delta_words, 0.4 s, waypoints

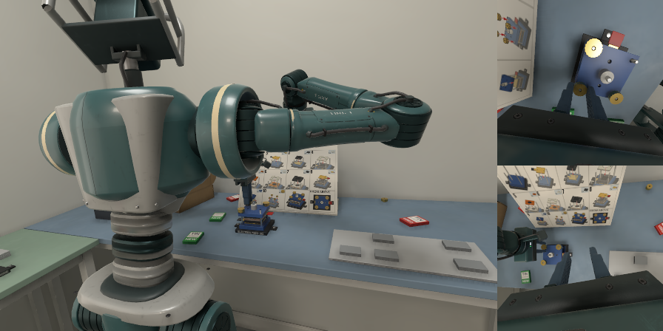R 145 114 832, 6 88 47, 99 1 -15, 36. L -29 325 930, 1 100 -2, -30 -2 -95, 25. Base. Camera 419, -2 20 98, 100 8 0

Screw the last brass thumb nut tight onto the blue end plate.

R left 1 up 1 near 1 tipaway 0 L left 4 up 1 near 1 cw 35 close 25 B500500500
